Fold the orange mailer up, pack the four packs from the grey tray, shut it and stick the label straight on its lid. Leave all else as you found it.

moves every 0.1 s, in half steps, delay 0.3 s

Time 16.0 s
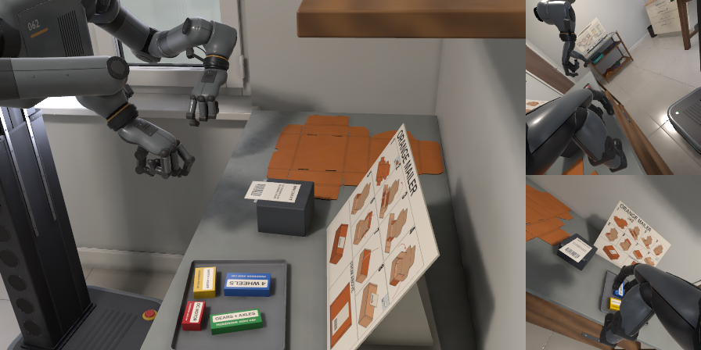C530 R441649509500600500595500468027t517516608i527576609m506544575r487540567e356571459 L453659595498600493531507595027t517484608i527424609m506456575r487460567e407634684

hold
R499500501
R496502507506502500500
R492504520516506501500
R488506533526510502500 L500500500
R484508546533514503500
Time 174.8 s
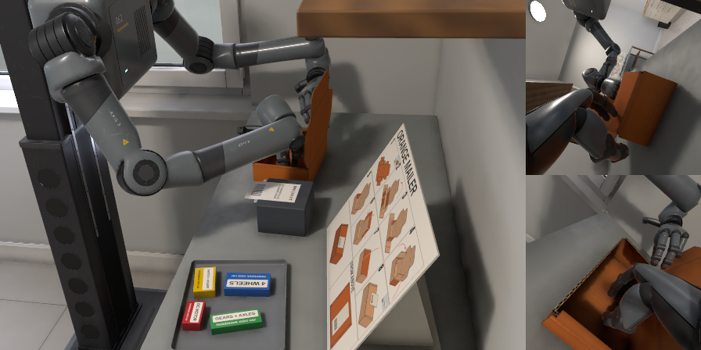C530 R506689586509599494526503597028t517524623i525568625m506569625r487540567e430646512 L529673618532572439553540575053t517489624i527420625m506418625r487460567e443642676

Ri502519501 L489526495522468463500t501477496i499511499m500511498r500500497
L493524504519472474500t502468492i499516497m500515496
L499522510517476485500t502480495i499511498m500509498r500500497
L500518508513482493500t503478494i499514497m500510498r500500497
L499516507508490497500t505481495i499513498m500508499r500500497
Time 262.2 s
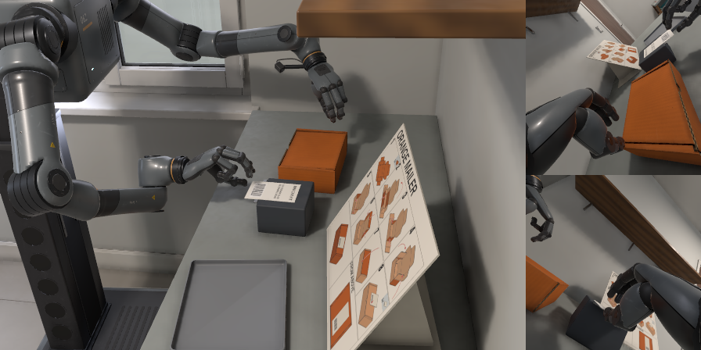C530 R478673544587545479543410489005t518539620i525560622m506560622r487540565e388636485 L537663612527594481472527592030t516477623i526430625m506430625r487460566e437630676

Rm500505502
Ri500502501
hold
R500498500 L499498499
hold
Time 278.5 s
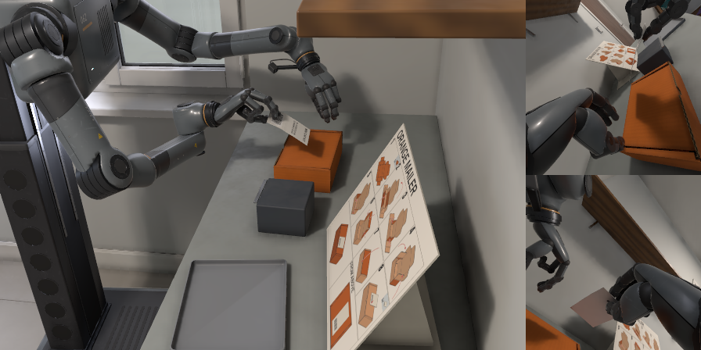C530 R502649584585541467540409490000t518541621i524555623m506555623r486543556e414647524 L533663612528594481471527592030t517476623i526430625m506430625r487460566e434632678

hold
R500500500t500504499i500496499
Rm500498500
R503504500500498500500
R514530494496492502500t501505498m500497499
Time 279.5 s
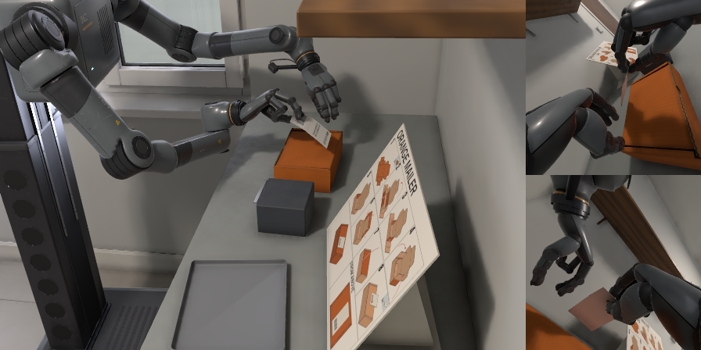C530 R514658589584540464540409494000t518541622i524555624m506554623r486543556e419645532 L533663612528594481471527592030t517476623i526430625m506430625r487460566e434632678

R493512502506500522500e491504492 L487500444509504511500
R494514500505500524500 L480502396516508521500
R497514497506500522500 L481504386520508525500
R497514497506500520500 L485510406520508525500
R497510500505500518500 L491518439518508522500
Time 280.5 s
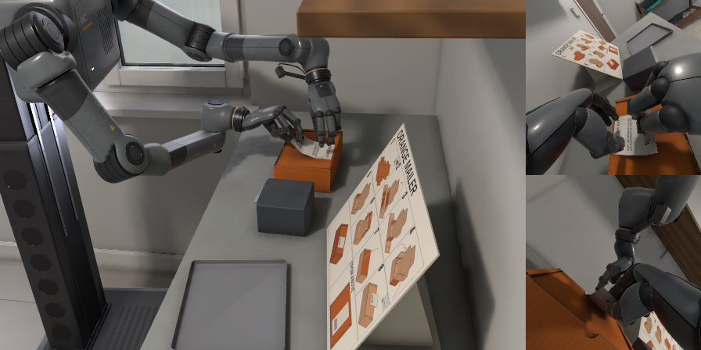C530 R512670590568566469566426488000t518541622i524554624m506554624r486543556e414648532 L528669586500600500476500597030t517476623i526430625m506430625r487460566e450625657

hold
hold
R503498500t500505498i500497499m500498499 Lt501501501
R504496498t500502500i500499500m500499500
R504496498t500499500i500501500m500501500
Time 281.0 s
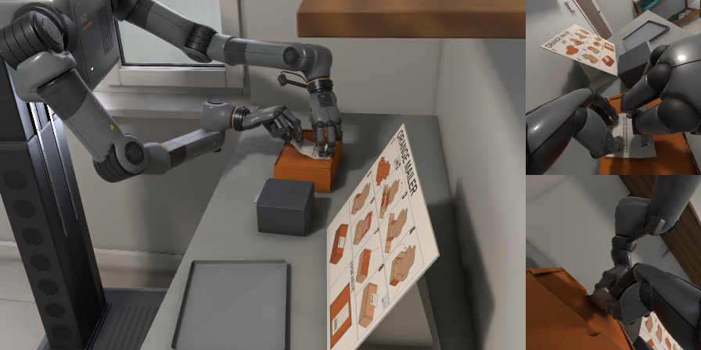C530 R511670590568566469566426488000t518541622i524554624m506554624r486543556e414648532 L528673586500600500476500597029t516476623i526430625m506430625r487460566e450625656

R504496498 L499508501t501502501
R506496500t500499500i500501500m500501500
R506496500t500499500i500502500m500502500
Rt500495500i501506500m500506500r500500501
Rt499491500i501508500m500508500r500499505
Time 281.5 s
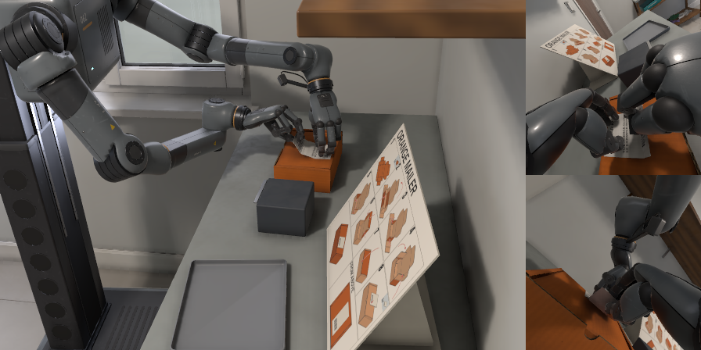C530 R512669589568566469566426488000t518539623i524555624m506555624r486543556e415647532 L528673586500600500476500597029t517476624i526430625m506430625r487460566e450625656

R500498500t499490500 Lt501502500
Rt499491500r500499505
Rt499494500i500502500r500499505
Rr500499505
Rt498498501r500499504
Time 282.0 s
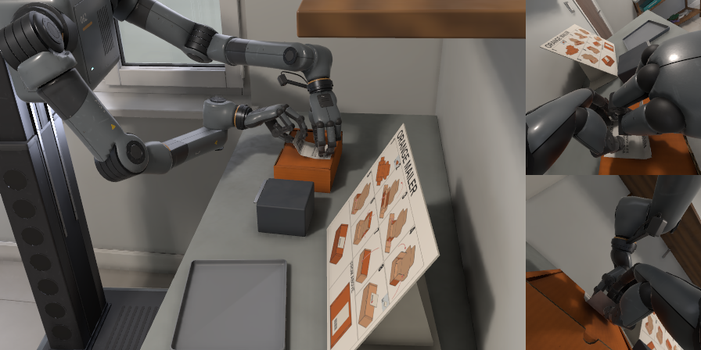C530 R513668589569566469566426488017t518529623i525563624m506563624r487542560e415647532 L528673586500600500476500597029t517476624i526430625m506430624r487460566e450625656

Rt498500501 Lt500502500
Rt498501501
Rt499503500r500500501
R500502500
R497504500t500503499
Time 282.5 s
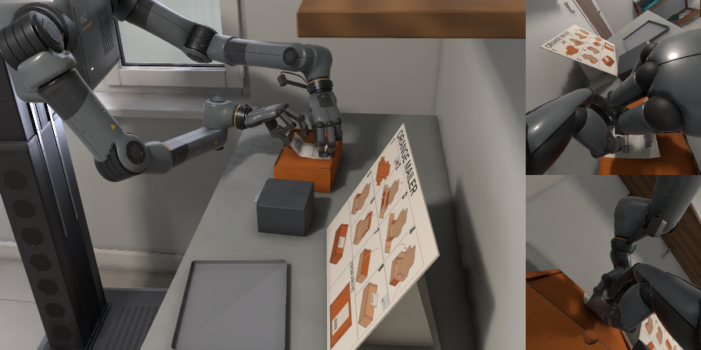C530 R513668589569566469566426488023t517524624i525564624m506564624r487540566e415647532 L528673585500600500476500597030t517477624i526430625m506430624r487460566e450626656

R494506500
R490506502t500503500 Lm500499501
R490504502
R493502502 Lt499501501
hold
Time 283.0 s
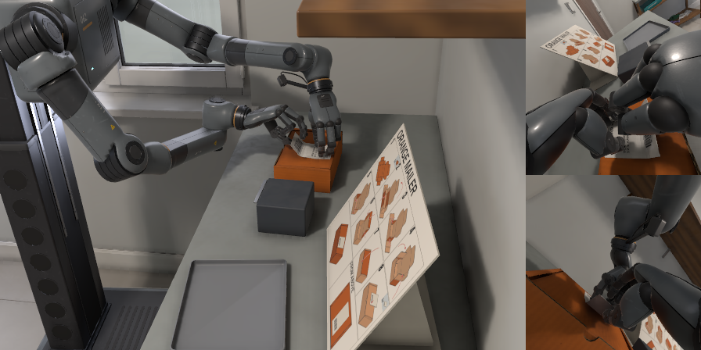C530 R512669589569566469566426488020t517528623i525564624m506564624r487540567e414648532 L528673585500600499476500597030t517477623i526430625m506430624r487460566e449626656

hold
Lm500498500
Rt500500499
Lt499502500
R497500503
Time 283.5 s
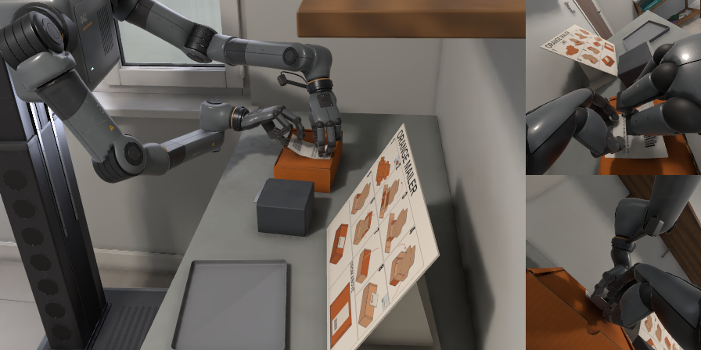C530 R511670590569566469566426488018t517529624i525564624m506564624r487540567e414648532 L527673585500600500476500597030t517476624i526430625m506430625r487460566e450625656

R492500503 Lm500501500
R487500505
R487502505 Lt499501500
R493502502 Lt500499500
Rt500500501
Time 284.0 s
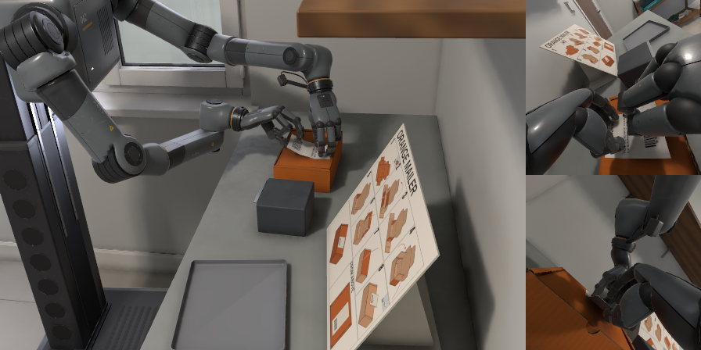C530 R510670590569566469566426488018t517529623i525564624m506564624r487540567e413648532 L528673585500600500476500597031t516477624i526430625m506429624r487460566e450626656

R500500500
hold
hold
R496500502
R489500503 Lm500501501
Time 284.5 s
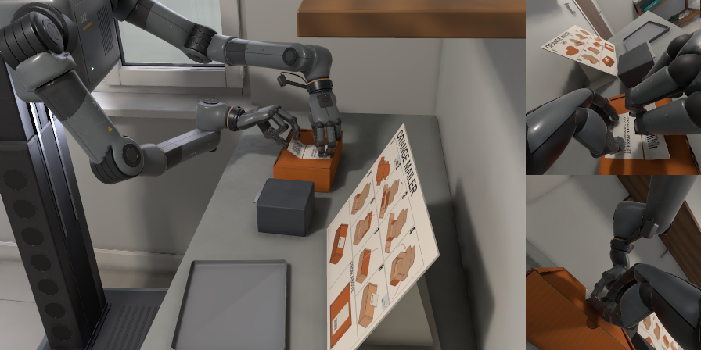C530 R508670590568566469566426488018t517529624i525564624m506564624r487540567e412649532 L527673585500600499476501597030t516477624i526430625m506430624r487460566e449626656

R482500505
R476500505 Lt501499500
R482500505
hold
hold
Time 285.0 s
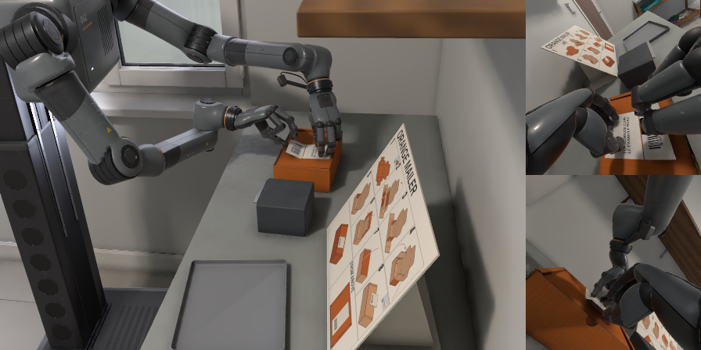C530 R505670591569566469566426488018t517529624i525564624m506564624r487540567e410650532 L528673585500600499476501597030t516477624i526430625m506430625r487460566e449626656

hold
hold
hold
R472488504t500496500i500504501m500504501 L495490506
R442476503t500491500i501510501m500510501 L487476507
R433470483t500490499i501510500m500511500e468510464 L465478511
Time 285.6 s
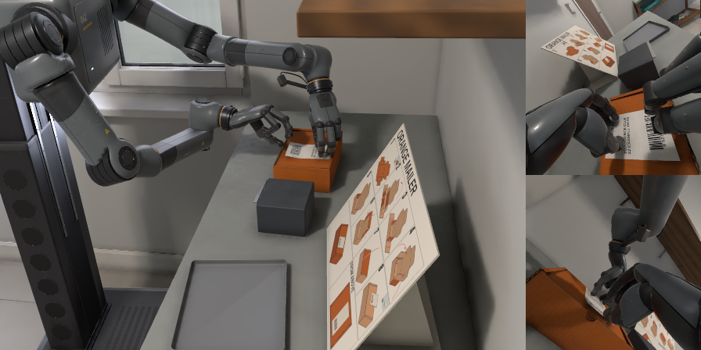C530 R503670592568566469566426488018t517529624i525564624m506564624r487540567e410650532 L528673585500600499476501597029t517476624i526430625m506430625r487460566e449626656

R438472458m500508500e466504446 L444494516
R444476428t500496500e457500423 L459516511
R451480412e454494415 L486530503m500499500
R473490438i500501500 L500524497
R492498476 L503506497
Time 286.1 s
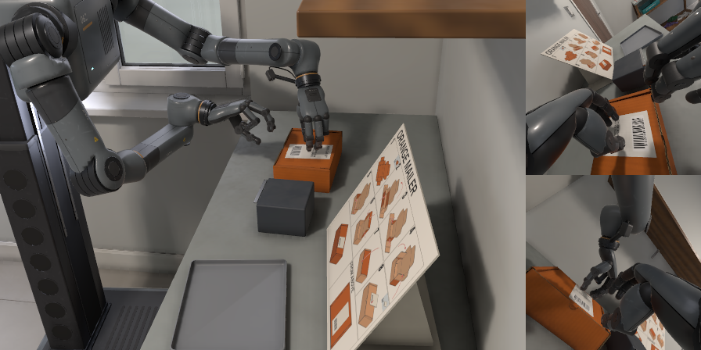C530 R487663584569566469566426488039t517519623i526574624m506575625r487540567e401651520 L519671589500600500476500597029t517476624i526430625m506431625r487460566e444630664

L499488501m500498500
L493472504m500497501
L469476509m500499500
L445496511
L458518510
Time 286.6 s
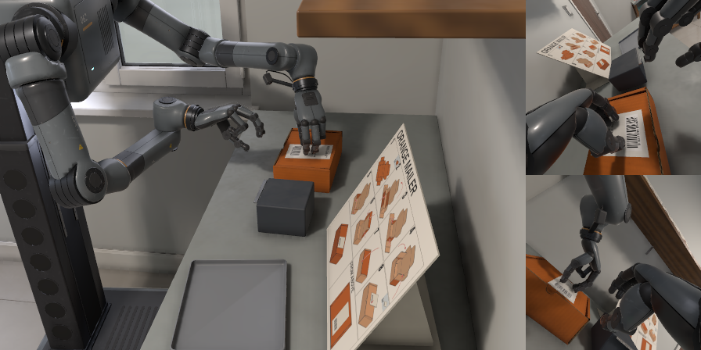C530 R484661576568566469566426488040t517518624i526575624m506575625r487540567e397651512 L518671588500600500476500597029t517476624i526430625m506430625r487460566e444630664

L485530505
R501500501 L499524501
hold
hold
L501504501
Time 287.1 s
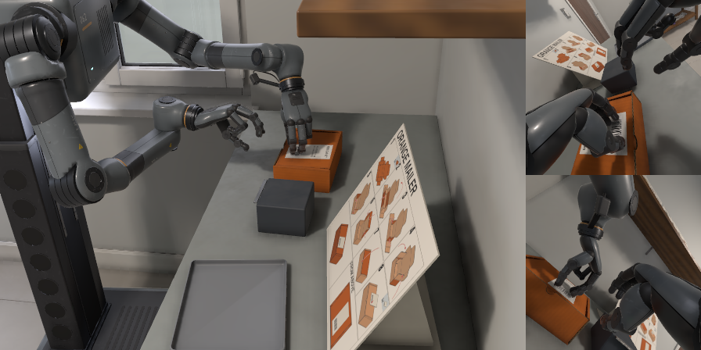C530 R484661576568566469566426488040t517518624i526575624m506575625r487540567e397651512 L510674590500600500476500597029t517476624i526430625m506430624r487460566e438633669

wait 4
R501502499
Lm500498501
hold
hold
L501462501t500505500i501494500m500493501
L503424506t500511500i501487500m500486501
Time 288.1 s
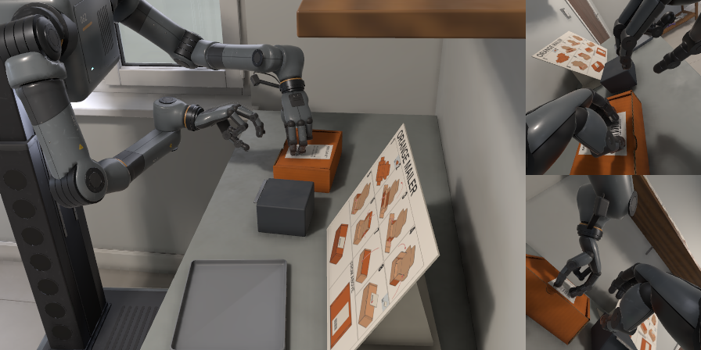C530 R484661576569566469566426488040t517518624i526575624m506575625r487540567e397651512 L510674590500600499476501597029t517476624i526430625m506431624r487460566e438633669

L509420522t500512500i501488500m500488500
R500500500 L514444546
L526460580m500498500
L534470604m500500499
L534482604
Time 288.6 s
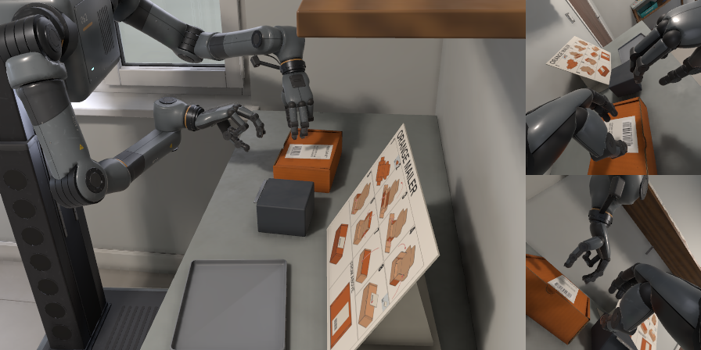C530 R484661576569566469566426488040t517518624i526575624m506575625r487540567e397651512 L512660595500600500476500597053t517487624i527418625m506417625r487460566e441629673

L528492587
L516498551
L505500515
hold
hold
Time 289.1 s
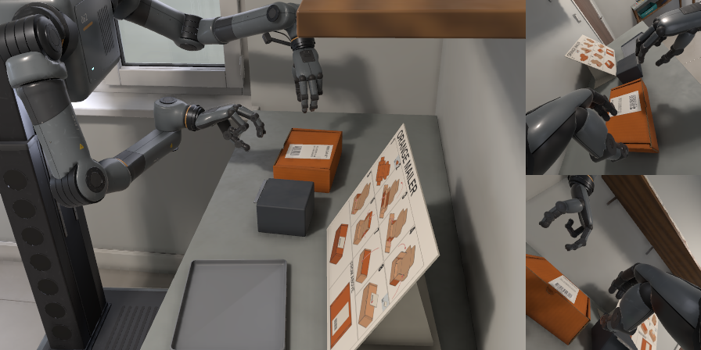C530 R484661576569566469566426488040t517518624i526575624m506575625r487540567e397651512 L519655618500600499476501597055t517489624i527417625m506417624r487460566e439624682

L500500500
hold
hold
hold
hold
